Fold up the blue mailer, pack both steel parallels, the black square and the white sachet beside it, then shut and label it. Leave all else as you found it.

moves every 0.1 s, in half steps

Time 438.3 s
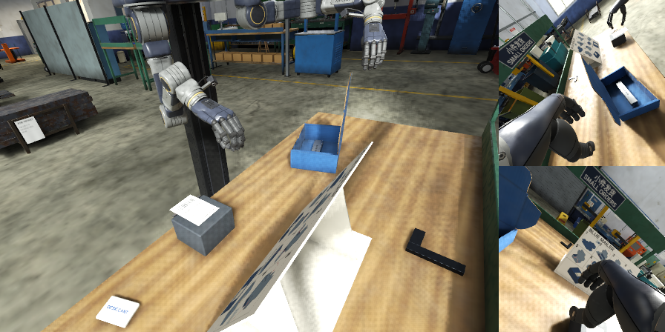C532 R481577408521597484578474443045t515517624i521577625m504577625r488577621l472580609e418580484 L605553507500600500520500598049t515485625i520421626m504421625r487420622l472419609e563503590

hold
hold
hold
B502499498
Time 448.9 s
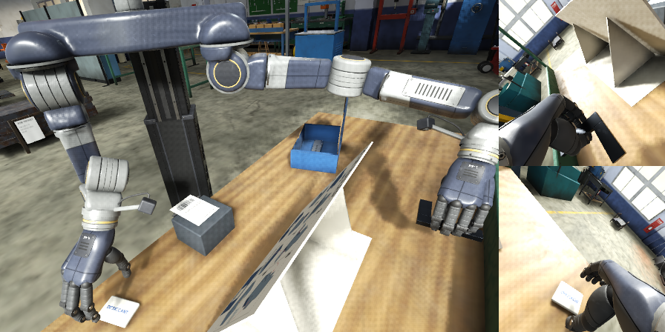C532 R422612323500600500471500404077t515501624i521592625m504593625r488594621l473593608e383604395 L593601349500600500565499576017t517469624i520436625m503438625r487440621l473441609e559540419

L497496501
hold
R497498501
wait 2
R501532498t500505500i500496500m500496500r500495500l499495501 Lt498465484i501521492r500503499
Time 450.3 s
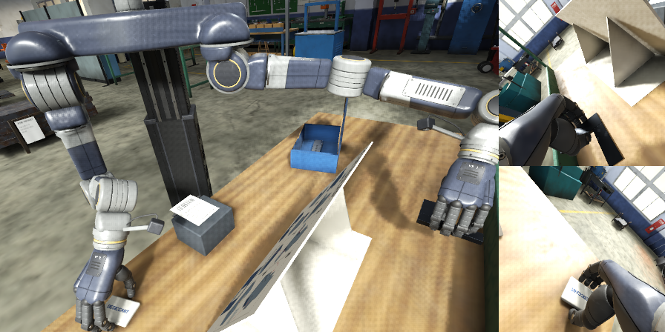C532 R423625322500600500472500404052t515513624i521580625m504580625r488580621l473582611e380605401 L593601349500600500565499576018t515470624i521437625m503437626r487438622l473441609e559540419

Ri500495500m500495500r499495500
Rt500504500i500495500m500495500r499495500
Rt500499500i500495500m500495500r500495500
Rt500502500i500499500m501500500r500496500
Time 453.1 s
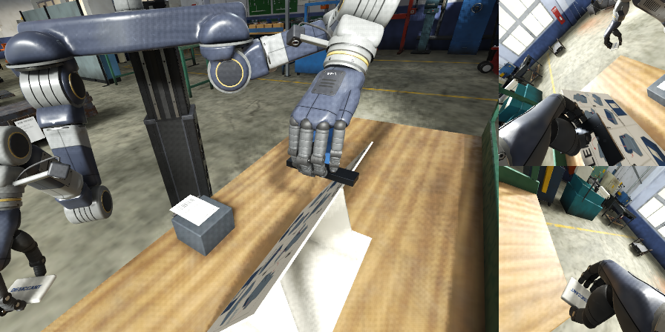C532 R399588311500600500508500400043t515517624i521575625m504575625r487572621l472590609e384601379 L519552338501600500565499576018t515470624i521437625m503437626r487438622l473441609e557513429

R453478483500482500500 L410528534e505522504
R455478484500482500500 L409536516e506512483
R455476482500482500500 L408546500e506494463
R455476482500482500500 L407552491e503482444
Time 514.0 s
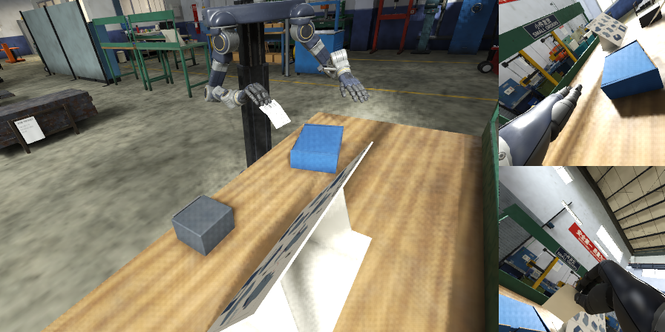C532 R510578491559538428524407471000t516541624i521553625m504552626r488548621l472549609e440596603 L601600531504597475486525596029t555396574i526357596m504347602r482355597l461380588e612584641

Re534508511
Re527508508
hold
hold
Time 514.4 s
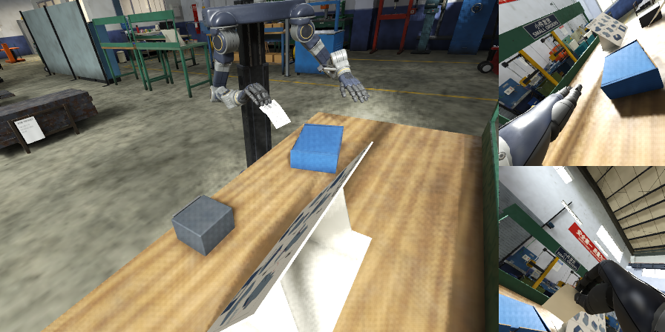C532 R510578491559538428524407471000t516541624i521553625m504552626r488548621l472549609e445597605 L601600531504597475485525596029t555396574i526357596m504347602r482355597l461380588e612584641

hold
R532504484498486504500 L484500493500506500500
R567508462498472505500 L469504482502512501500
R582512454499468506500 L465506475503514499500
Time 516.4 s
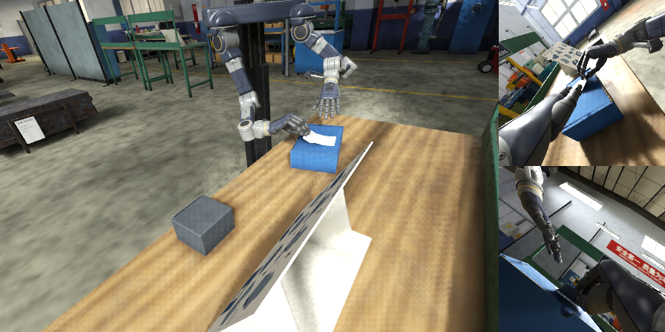C532 R545603472583545466545411492000t515541624i521553625m504552626r488548621l472549609e490599564 L570604510495598482528519594029t555396574i526357596m504347602r482355597l461380589e620577609

L498500504500500500500
hold
R499498502 L497500497
L489502466
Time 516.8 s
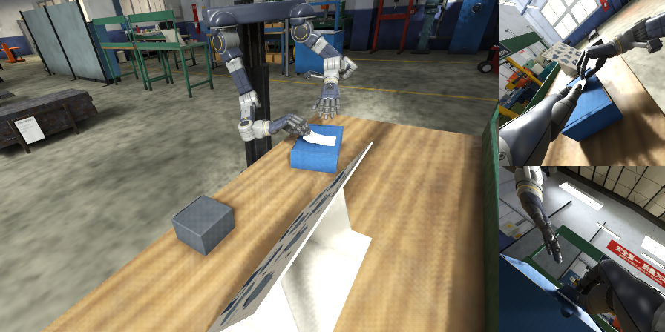C532 R545602472582545466545411492000t515541624i521553625m504552626r488548621l472549609e490599564 L570604510495598482528519594029t555396574i526357596m504347602r482355597l460379588e620577609

Rt501509497m500496498 L481506435l500498497
L475510423
L477516428e483480431
L482528443e481488450
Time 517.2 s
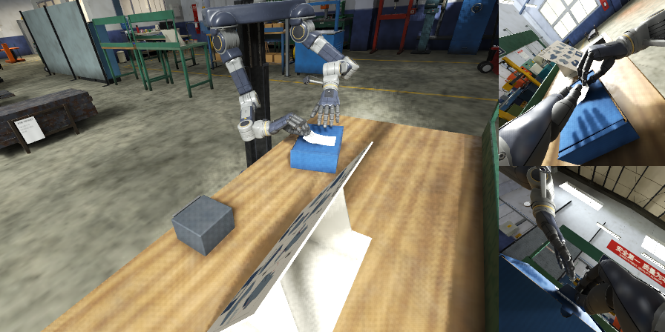C532 R545603472582545466545411492000t516541624i521553625m503552626r488548621l472549609e490599564 L566607494495598483528518594029t555396574i526357596m504347602r482355597l461380588e616574594

L488540459
L494544480
L498544495
L499538502
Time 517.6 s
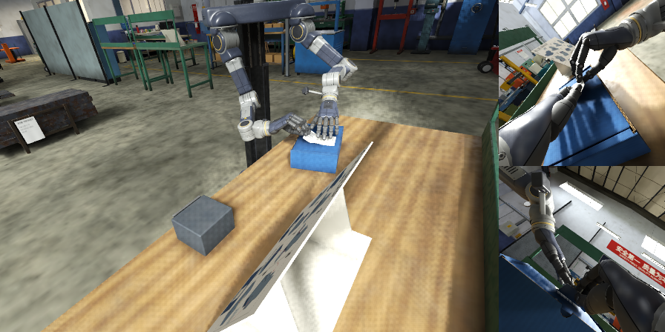C532 R545602472582545466545411492000t515541624i521553625m503552626r488548621l472549609e490598564 L564617488495598482528519594029t555396574i526356596m504347602r482355597l461380588e613576591

L498530504
L500520504t502501501i500501502r500500499
Lt502501501i500502503r500501501
Lt502501501i500504505m500502503
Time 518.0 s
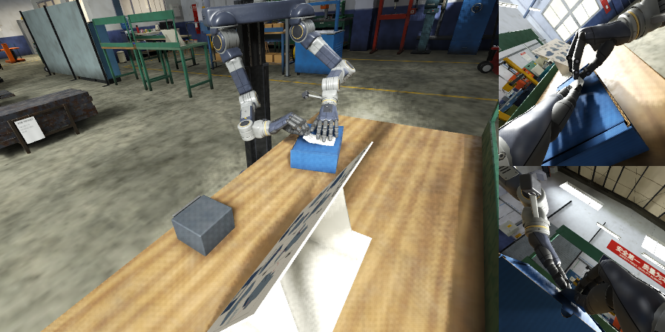C532 R545603472582545466545411492000t516541624i521552625m503551625r488548621l472549609e490598564 L564619488494598479528522594032t555396573i527353593m504344599r482354596l461380588e611578592

Lt500501502
Rt501507498i499496498m501498499 Li500505506m500503504r500502502
R499496502t500502499i500499499m500499499 L501514503t501501502m500504505r500502502
R499494502t500499500i500501500m500501500r500501500l500501500 L501518503r500502502
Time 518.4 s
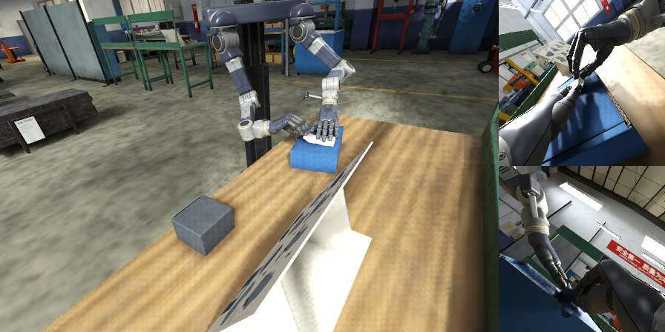C532 R545602472582545466545411492000t516540624i521552625m504551625r488548621l472549609e490598564 L564619488493597478528523593031t555396574i527354594m505345600r482355596l461380588e611578593

R500492500t500498499i500503500m499503500r500503500l500503500 Li500505506r500502502
R500490500t500498500i500504501m500504501r500504500l500504500 Lt502502501i500506507
R498490499t500499499i500505500m500505500r500505500l500505500 Lm499505505r500502503
R497492501t500493499i500510500m500512500r500509500l499512500 Lt502502502i500507508m499505506r500503503
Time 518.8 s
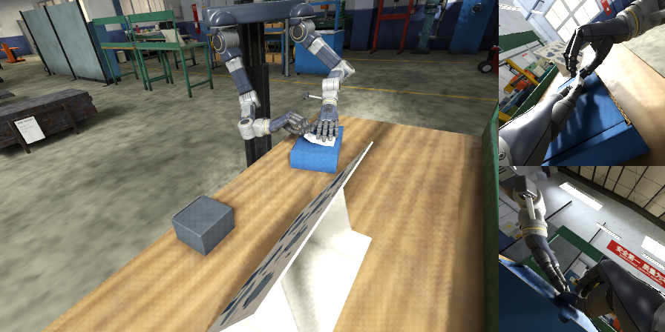C532 R545601472583545466545411492008t515533625i521556625m503555626r488552621l472553609e490598564 L564619488493597477528524593031t555396574i527354594m505345600r483355597l461379588e611578593

R493492501t500493499i500509500r500509500l500510500 Lt500501502r500502503
R489494504t500494499r500510501l501508500 Lt500501501i500507508m499505506
R480494506500500500500t499498499m501502500r500508501l501506500 Lt501500500i499508508m499504505r499502503
R469490506t499501498 Li499508508r499503503
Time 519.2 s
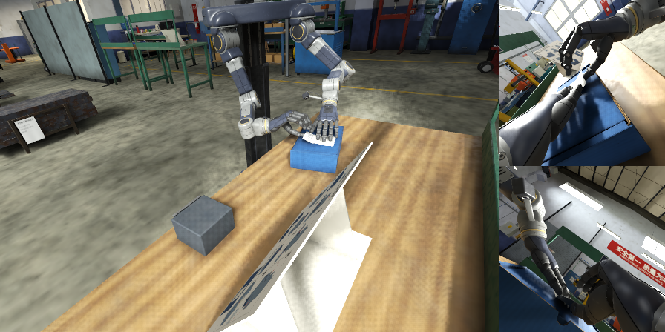C532 R545600473583545466545411492028t515522625i521565625m503565625r488563621l472564609e490599564 L564619488493597477528524593032t555397576i528355595m505345600r483354597l461379588e611578593

R448480488t499504499e502494481 Lt500499499i498508508
R431468462e508484453 Lm497505505
R426460436t496507498 Lt501500499i497507508
R433456419t495509498 Li497507507
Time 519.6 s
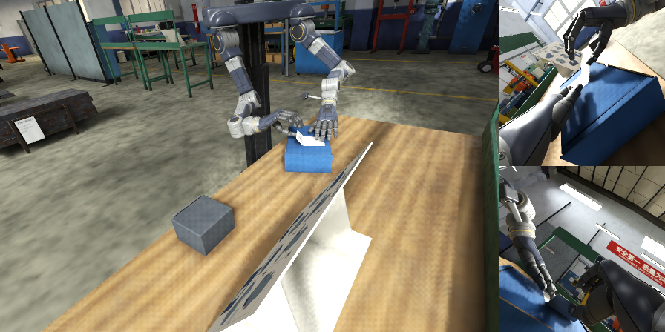C532 R534595466583545467545411492031t519519625i521565625m504565625r488566621l473568609e491596556 L564619488493597477529524593031t556396574i529357596m506344599r483355598l461379588e611578593

R443454408t494511498 L505518504t499500500i496507508m497508508
R451454405t493511498 L506522505i496509510m497508509r500499499
R456452403t492509498 L502516505i497510511m499507507r500498498l500501501
R464460414t496505499 L499504506i498511512m501498498l500498497
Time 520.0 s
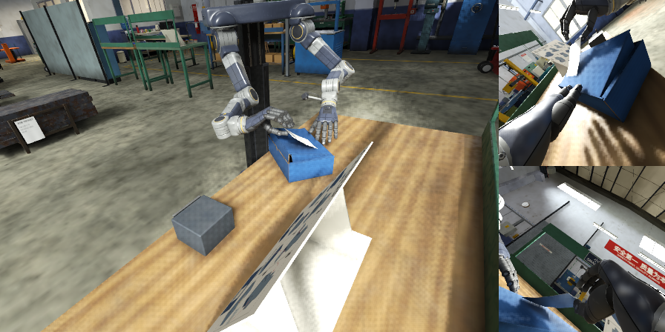C532 R524585446583545467545411492019t512531623i521565625m504565625r488566621l473568609e487584534 L564620488493597478528523593028t555396574i527353593m502352607r482356598l461380589e611578593

R477476448t499502500 L494502508m502495495
R491490485t500499501 L487502509i499512512
Rt501498501 L475504517508500497500i500512512
Rt502497501 L461506524i501512512m500499499
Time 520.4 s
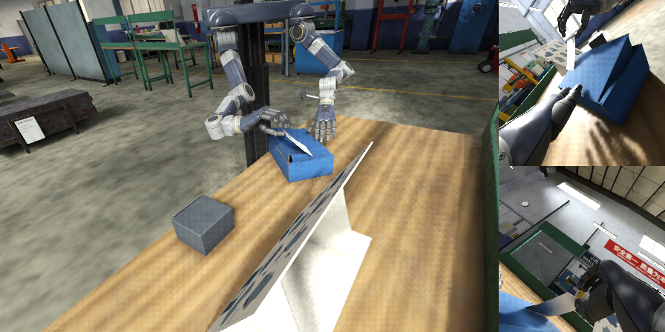C532 R521582439583545467545411492018t511532623i521565625m504565625r488566621l473568609e483579528 L562619488494598479527522594030t555396574i522356596m504347603r482355598l461379588e610579592

Rt503497501 L449508525i503511511l499498497
Rt503497501 L445510526i505511511m503500500e489504486
Rt502497501e504494495 L458518520i507510511e493498486
L478516514i510510511m504502503
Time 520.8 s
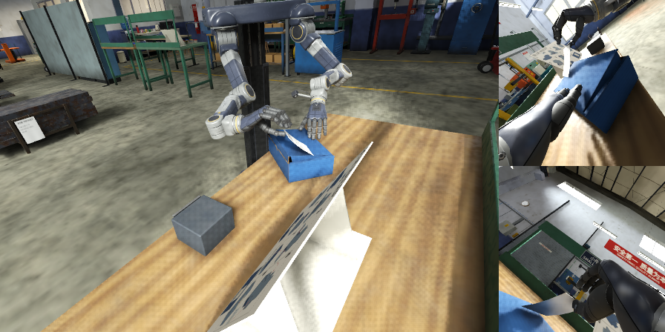C532 R521582439583545466545411492022t515528624i521565625m504565625r488566621l473568609e484579528 L553619492494597478525523594030t555396574i518358597m503345599r482355598l461380588e608582593

Rt501498500 L492476512i510510510
L500432515i509510509m503503504
L511406520i507508507m500501501
L519400531i501494494e536458492
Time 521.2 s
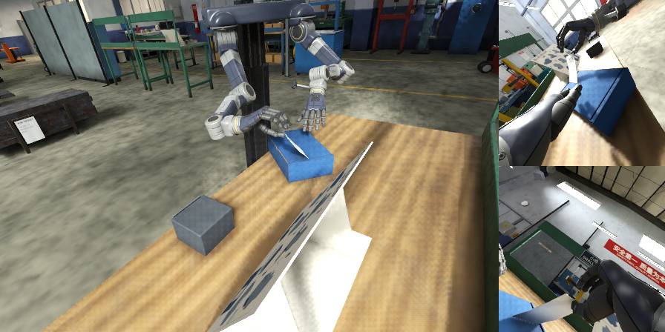C532 R521583438583545466545411492024t516527624i521565625m504565625r488566621l473568609e484579528 L553609494494598481527520594024t555396574i528367607m506347603r482355598l461380588e611577591

L526404540i498491492m499499499e539460502
Rt499500500 L529414544i497490490e535466509
L518448528i498495495m499500500
L506482511
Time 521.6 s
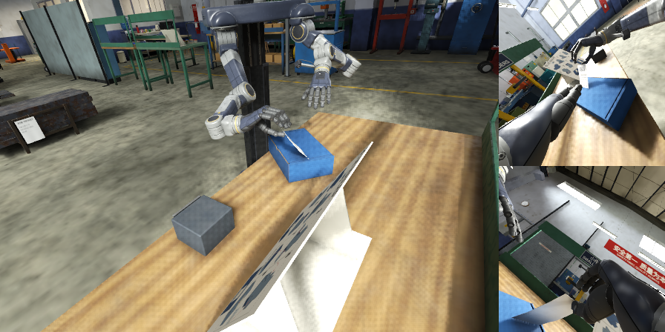C532 R521582439583545466545411492024t515526624i521565625m504565625r488566621l473568609e484579528 L558590503495598482528519594029t555396574i527357598m505346602r482355598l461380588e618571592

hold
Rt500501500
hold
R501498503
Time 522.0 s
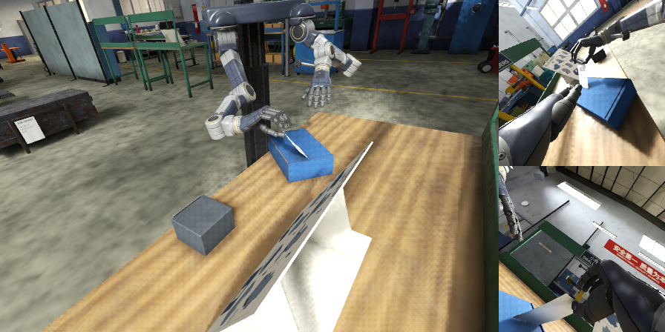C532 R521582439583545466545411492023t515527624i521565625m504565625r488566621l473568609e484579528 L558590503495598482528519594029t555396574i527357597m504347602r482355598l461380588e618571592

R506500505
R513504506
R517506506
R517504506
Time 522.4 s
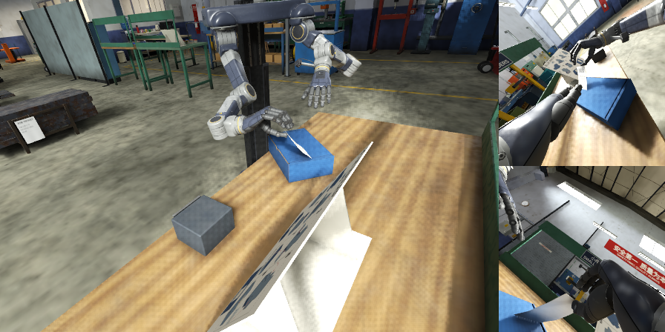C532 R523583439583545466545411492023t515527624i521565625m504565625r488566621l473568609e485580529 L558590503495598482528519594029t555396574i527357597m504347602r482355598l460379588e618571592

hold
hold
hold
R488508501
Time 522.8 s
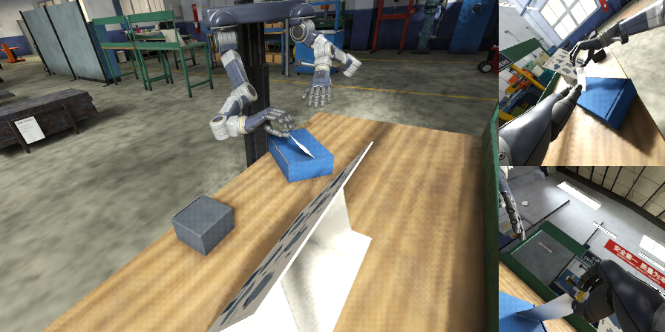C532 R525584439583545466545411492023t515527624i521565625m504565625r488566621l473568609e486580529 L558590503495598482528519594029t555396574i527357597m504347602r482355598l460379588e618571592

R477518498
R471526496
R471530496
R473532497
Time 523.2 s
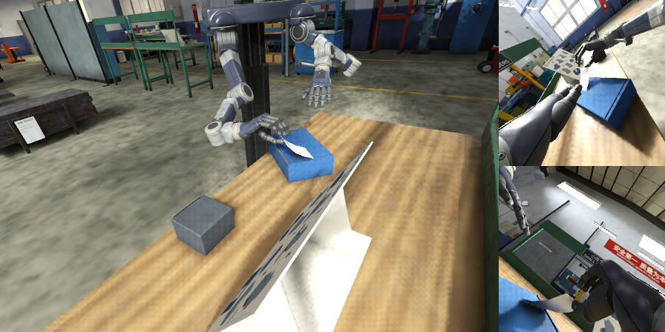C532 R519589438583545466545411492023t515527624i521565625m504565625r488566621l473568609e481579527 L558590503495598482528519594029t555396574i527357597m504347602r482355598l460379588e618571592

R477534498
R481538498 Ll500501501
R483540499 Ll500498497
R487536499
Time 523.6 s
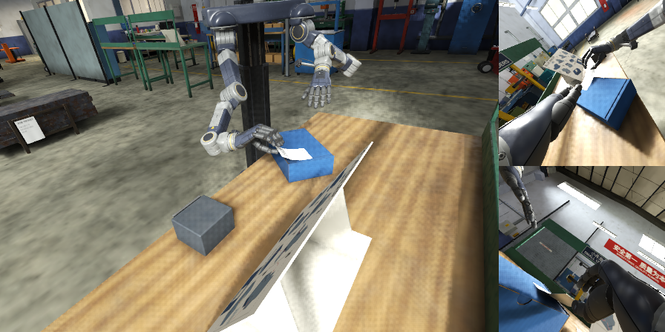C532 R515598437583545467545411492023t515527624i521565625m504565625r488566621l473568609e474577524 L558590503495598482528519594029t555396574i527357597m504347602r482355598l461381589e618571592

R493532501
R497528503
R500522504
R502512505
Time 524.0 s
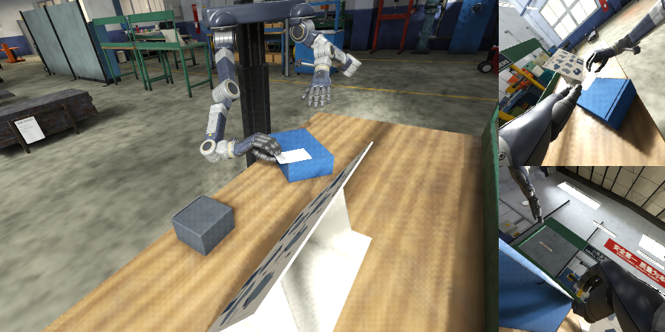C532 R513605437583545466545411492023t515527624i521565625m504565625r488566621l473568609e467573520 L558590503495598482528519594029t555396574i527357597m504347602r482355598l461379588e618571592

R500502504t500501500
L501498503
hold
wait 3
R503496503
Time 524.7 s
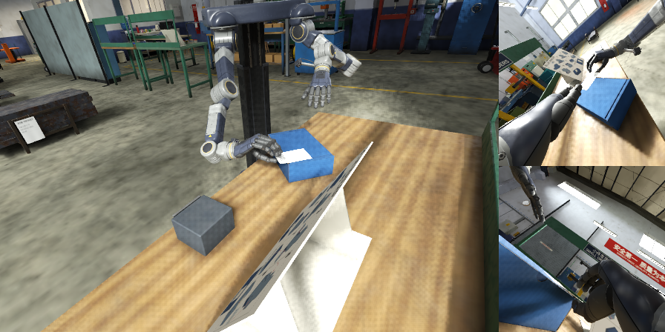C532 R513606437583545466545411492022t515528624i521565625m504565625r488566621l473568609e466572520 L558590503495598482528519594029t555396574i527357597m504347602r482355598l461379588e618571592

hold
hold
hold
R477498518
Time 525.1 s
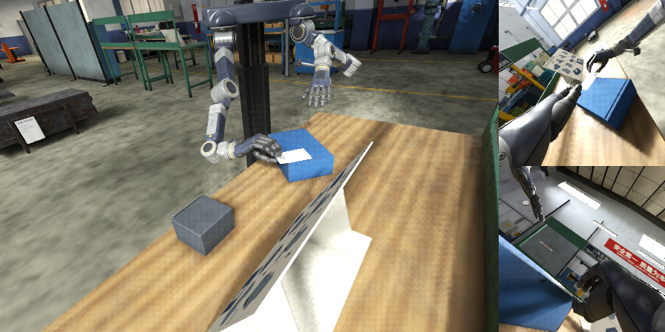C532 R513605437583545466545411492022t515528624i521565625m504565625r488566621l473568609e466572520 L558590503495598482528519594029t555396574i527357597m504347602r482355598l461379588e618571592

R455498532
R457498546e529550542
R466494555e536548547 Ll500501501
R475496565e533548552 Ll499498497
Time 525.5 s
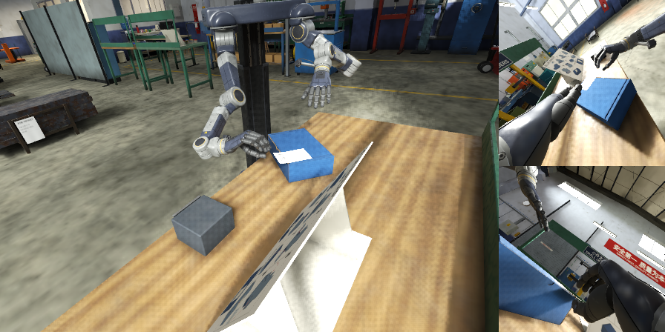C532 R504605447582546466546411492022t515528624i521565625m504565625r488566621l473568609e473583529 L558590503495598482528519594029t555396574i527357597m504347602r482355598l461380589e618571592

R478494569
R480494570
R480494563
R488496541
